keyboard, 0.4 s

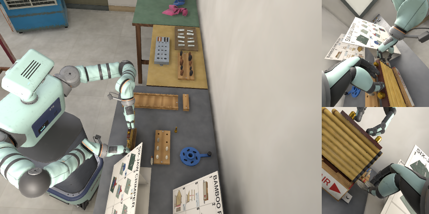R -120 987 479, 50 86 9, 86 -50 -3, 7, tips 13 28 104, 17 47 105, 3 48 105. L -115 890 592, -2 100 6, -31 -6 95, 21, tips 13 -23 105, 18 -56 105, 4 -56 105. Base. Camera 1063, 4 78 62, 100 -5 0

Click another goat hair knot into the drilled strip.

R> w7 x7 L> z5
